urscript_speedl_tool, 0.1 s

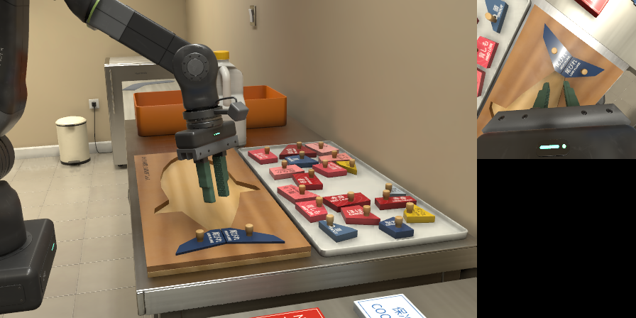R -47 330 861, 13 99 -11, -62 0 -78, 27. Base. Camera 417, -1 30 95, 100 2 0

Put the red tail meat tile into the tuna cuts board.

speedl(in_tool([-0.058, -0.263, -0.011, 0.12, 0.03, -0.67]), a=5)
rq_move(191)
set_base([0.000, 0.000, 0.00])
